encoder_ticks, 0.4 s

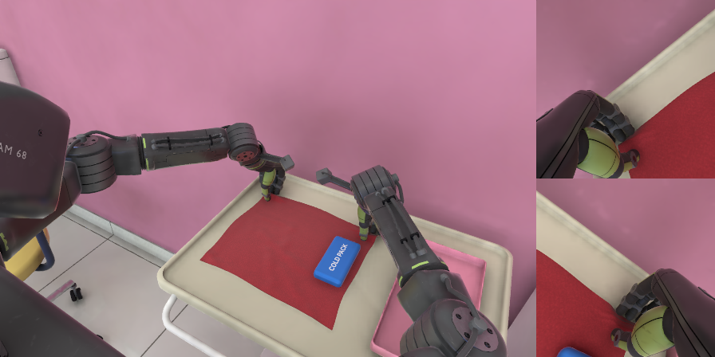R joints 76 20 -74 63 48 -66 46, 678 -121 786, 0 0 -100, 100 -1 0, 17, tips 14 29 125, 21 61 126, 4 62 126, -13 61 122, -27 65 109. L joints 83 22 -88 61 58 -59 47, 683 132 786, 0 0 -100, -100 1 0, 18, tips 14 -30 124, 21 -63 126, 4 -62 125, -12 -63 122, -27 -65 109. Torso joints 279. Base. Camera 23 -250 1381, 70 42 -58, 52 -85 1
2915,2277,1203,2762,2595,1297,2571,17,14,29,125,21,61,126,4,62,126,-13,61,122,-27,65,109,2992,2297,1051,2747,2710,1374,2583,18,14,-30,124,21,-63,126,4,-62,125,-12,-63,122,-27,-65,109,279,0,0,2048

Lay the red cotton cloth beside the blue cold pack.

2909,2288,1201,2784,2588,1292,2583,0,15,37,124,21,50,125,4,52,125,-13,52,121,-28,57,109,2988,2307,1049,2771,2700,1371,2600,3,15,-37,124,21,-54,126,4,-54,125,-12,-55,122,-28,-57,109,279,0,0,2048
